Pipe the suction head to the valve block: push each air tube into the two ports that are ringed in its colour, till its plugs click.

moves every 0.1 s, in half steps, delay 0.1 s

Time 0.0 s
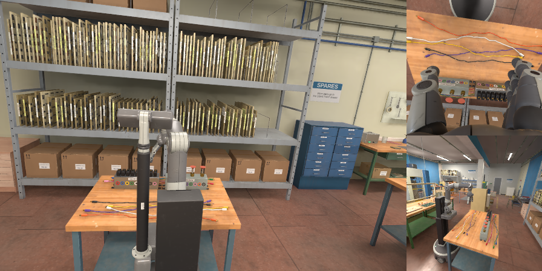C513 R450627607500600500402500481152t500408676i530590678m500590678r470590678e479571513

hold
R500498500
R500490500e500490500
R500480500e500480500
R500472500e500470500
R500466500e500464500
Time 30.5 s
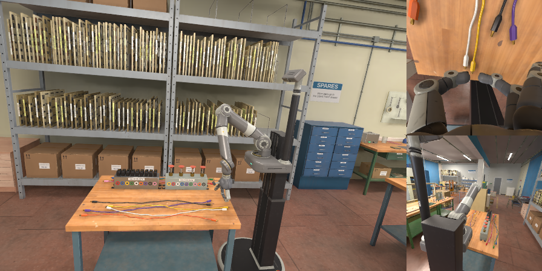C513 R558707626505600506477496597015t500479658i530622659m500518660r470622659e546554674

R484568500e472562485
R496550500500502502500e482544486
R500532500
R500516500
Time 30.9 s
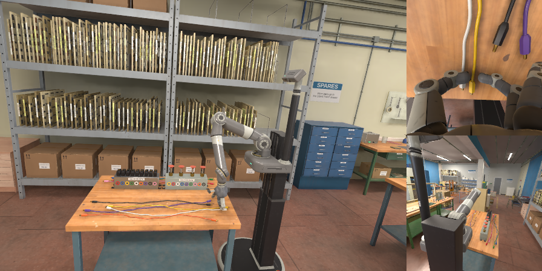C513 R554722626505600505482496598015t500479658i530622659m500518660r470622659e539568671

R500510502
hold
Rt500498502
hold
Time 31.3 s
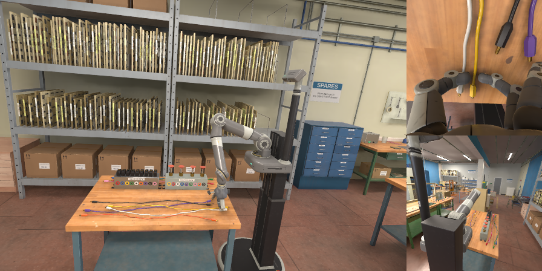C513 R554724626505600504483497598014t500480656i530622659m500518660r470622659e538569671

hold
R508502502t500498503
R514500504
R520500504
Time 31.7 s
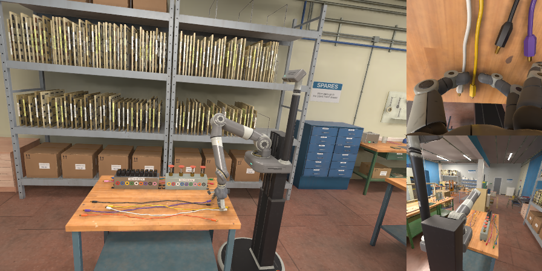C513 R554724626505600504483497598015t500480657i530622659m500518660r470622659e538569671

R522502502t500502502i500502498m500496500r500502498
R514504502t500504501
Rt500504500m500495500
Rt500503500i500503497m500495500r500503497
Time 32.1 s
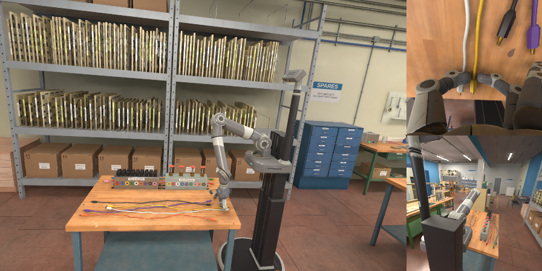C513 R557724626505600504483497598010t500482657i530622660m500516660r470622660e539569670

Rt500503501m500495501
Rt500503501m500495500
Rt500503501m500495500
Rt500504501m500495500
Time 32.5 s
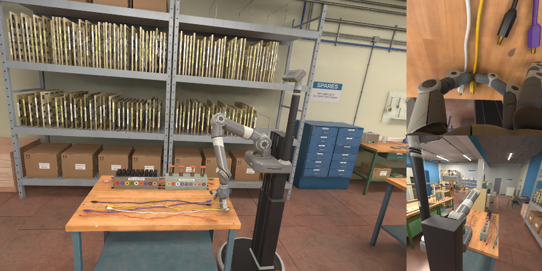C513 R557724626505600504483497598002t500485657i530621660m500510660r470621660e539569669

Rt500499500m500495500
Rt500500499m500498499
Rt500506497i500502498m500490494r500502498
Rt500512494i500498501m500483488r500498501
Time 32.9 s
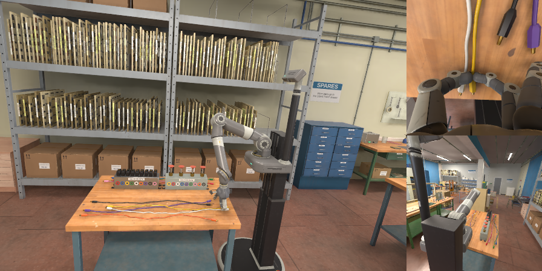C513 R557724626505600504483497598000t500485658i530621660m500507661r470621660e539569669

R502500502t500516491i500495504m500477483r500495504
R502482502i500494505r500494505
R500462502i500495503r500495503
R500454500t500514492i500496503m500478485r500496503e516460514
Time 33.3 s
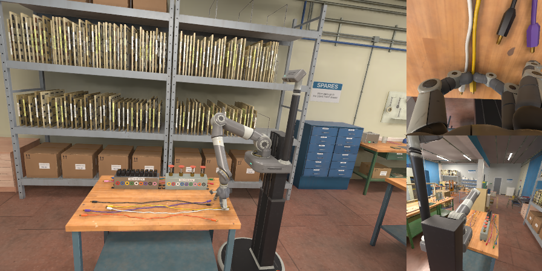C513 R558722627505600505483496598000t500486658i530613667m500507661r470613667e539567670

R500460500t500510494i500495503m500483489r500495503
R500478500t500508496i500493504m500488492r500493504
R500494500i500496502m500487492r500496502
Ri500496502r500496502
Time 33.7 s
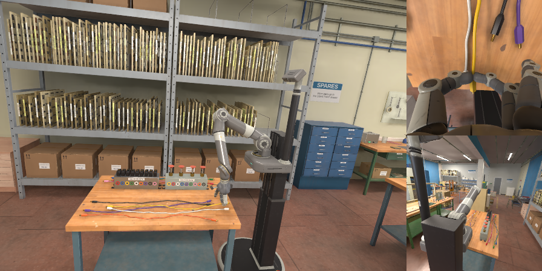C513 R558714627504600505483496598000t500486658i530606671m500507661r470606671e542560672

Ri500495503r500495503
Ri500495503r500495503
R500498500i500496502r500496502
R494478498500498500500
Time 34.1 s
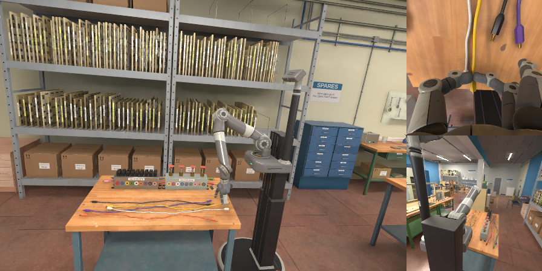C513 R558714627505600505483496598000t500486658i530601674m500507661r470601674e542560672

R488454494502494500500
R466438483504482502500i500499500r500499500
R445434471506470502500t500509495i500498500m500485491r500498500e516472518
R433434465508464502500t500511494i500498501m500483489r500498501e510484516
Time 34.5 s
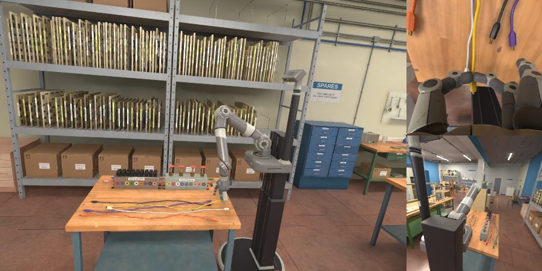C513 R554706625503600506476495597000t500486658i530598675m500507661r470598675e546554674

R429436462508464502500t500512493i500497501m500480487r500497501
R429438462508464502500t500514492m500478485
R429440462508462504500t500515491m500476483
R429442464506462506500t500516490m500475482
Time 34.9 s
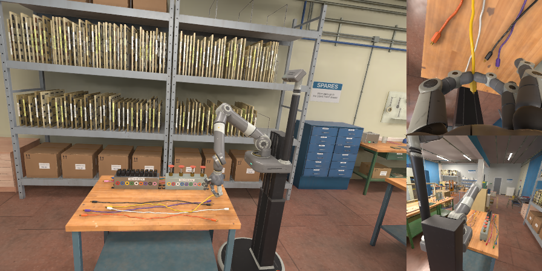C513 R539691617499599512451489586000t500486659i530595676m500507662r470595676e548550675

R429442466506464506500m500475481
R427450474506464506500
R422460482506464506500
R418474496506464508500e488518512
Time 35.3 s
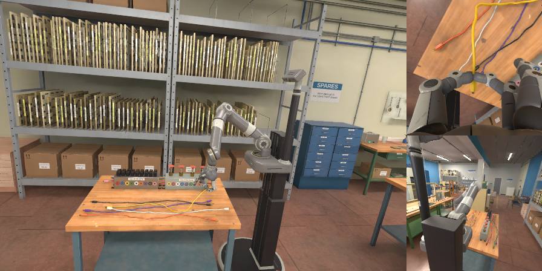C513 R522679610491598516429482568000t500487659i530594676m500508662r470594676e548550674

R416486506504464508500
R414504520504464508500
R409518534504464508500
R411532546502466508500
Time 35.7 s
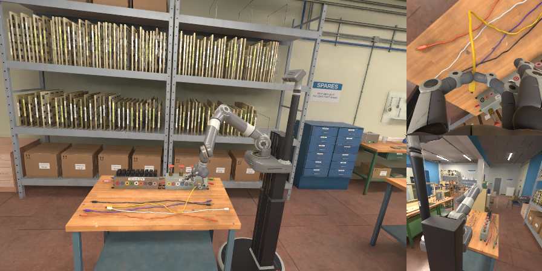C513 R504675611481597516414476545000t500487659i530594676m500508662r470594676e545555678

R417542554500470508500
R421548558500474508500e481552554
R421550558500474508500
R421552558500474508500
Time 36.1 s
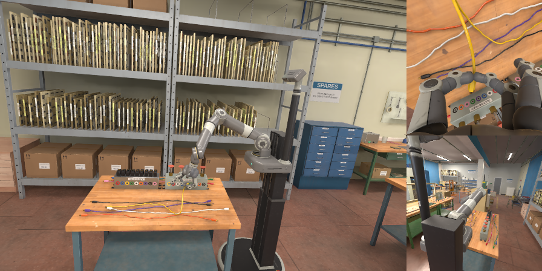C513 R484684622474596512407472523000t500487659i530594676m500508662r470594676e541565688

R423552558500474508500
R427552560500474508500
R429552564498476508500e495564554
R436552571498478508500e501562558
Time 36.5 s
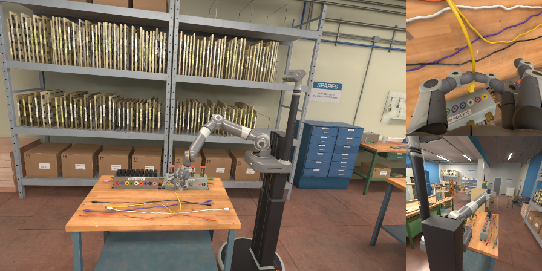C513 R467695635467594507406467504000t500487659i530594676m500508662r470594676e538577698

R448552577498480506500e507554558
R464546575498486504500e511544554
R478538572498492504500
R489530560498494504500
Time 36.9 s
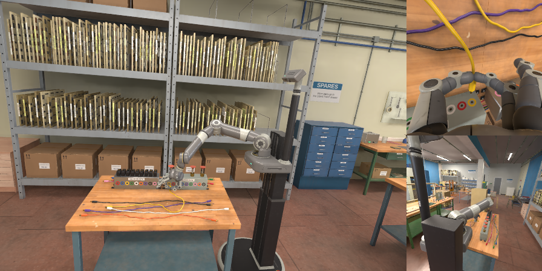C513 R455706651464593501407464490000t500487659i530594676m500508662r470594676e539589710

R493524548
R497514530
Rt500515490m500475482
Rt500512493i500498501m500480487r500498501
